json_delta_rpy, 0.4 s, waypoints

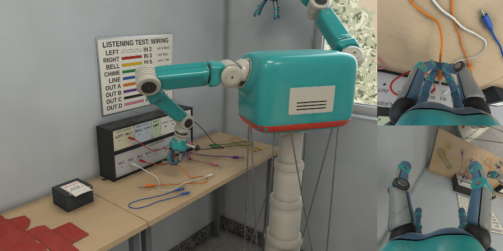R 480 -90 1488, 14 10 -98, -17 98 7, 126, tips 0 -73 123, 72 0 123, 0 72 123, -72 0 123. L 195 467 844, 13 19 -97, -96 -21 -17, 7, tips 0 6 120, 7 0 121, 0 -14 123, -14 0 123. Base. Camera -1316 776 1485, 93 -23 -29, -24 -97 -1

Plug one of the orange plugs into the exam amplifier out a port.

{"right": {"position": {"x": 0.6, "y": 0.1, "z": -0.2}, "middle": {"middle_x": 0.0, "middle_y": -0.1, "middle_z": 0.0}}, "left": {"position": {"x": 71.5, "y": -75.5, "z": 4.6}, "rotation": {"roll": 1.8, "pitch": -1.2, "yaw": -12.2}, "grip": 0.00, "thumb": {"thumb_x": 0.0, "thumb_y": -15.2, "thumb_z": -10.4}, "index": {"index_x": -24.4, "index_y": 0.0, "index_z": -18.6}, "middle": {"middle_x": 0.0, "middle_y": 29.0, "middle_z": -20.2}, "ring": {"ring_x": 30.0, "ring_y": 0.0, "ring_z": -21.1}}, "base": {"forward": -0.2, "left": 0.0, "turn_left": 0.0}}
